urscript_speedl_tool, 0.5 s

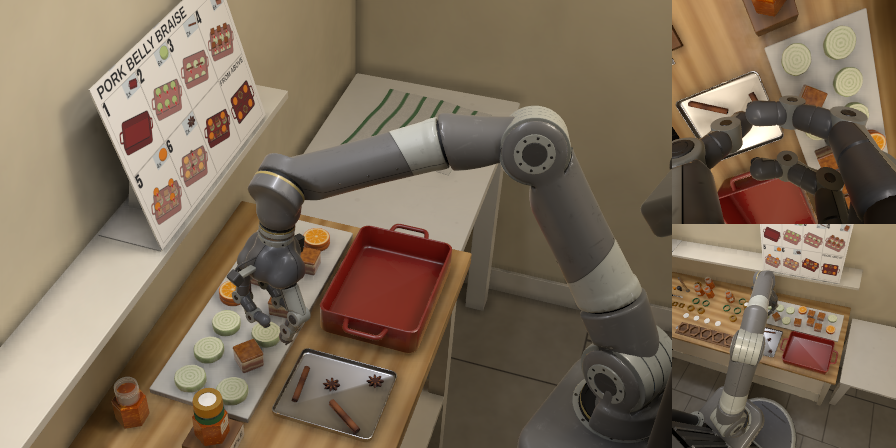R -132 1206 1173, -13 99 -9, -72 -3 69, 68, tips 0 -47 176, 30 -21 141, 0 45 178, -30 -21 141. Base. Camera 1376, -1 65 76, 100 1 0

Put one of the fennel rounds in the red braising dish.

speedl(in_tool([0.049, 0.013, 0.149, -0.05, 0.02, 0.31]), a=5)
rq_move(140)
set_thumb([0.000, 0.000, 0.000])
set_index([0.000, 0.000, 0.000])
set_middle([0.000, 0.000, 0.000])
set_ring([0.000, 0.000, 0.000])
set_base([0.000, 0.000, 0.000])
